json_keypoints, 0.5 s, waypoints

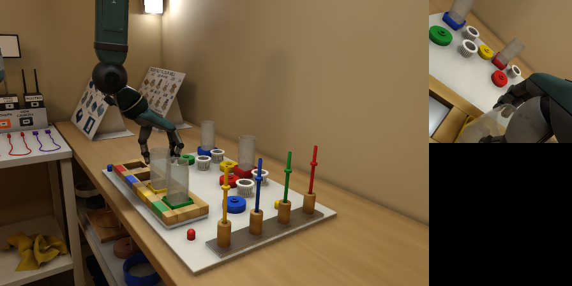R 465 -52 125, -1 -3 -100, 99 -12 -1, 41, tips 17 18 124, 22 72 125, 4 76 125. Base. Camera 137 -797 418, 53 80 -30, 84 -55 2
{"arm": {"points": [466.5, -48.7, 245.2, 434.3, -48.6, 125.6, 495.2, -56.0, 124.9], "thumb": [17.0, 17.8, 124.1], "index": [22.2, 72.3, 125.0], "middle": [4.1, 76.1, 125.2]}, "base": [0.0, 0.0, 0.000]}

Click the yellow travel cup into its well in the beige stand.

{"arm": {"points": [465.3, -50.2, 248.3, 417.7, -47.8, 129.0, 508.8, -59.1, 127.8], "thumb": [15.7, 3.1, 123.7], "index": [21.5, 90.1, 125.3], "middle": [4.1, 91.9, 124.9]}, "base": [-0.2, 0.0, 0.000]}
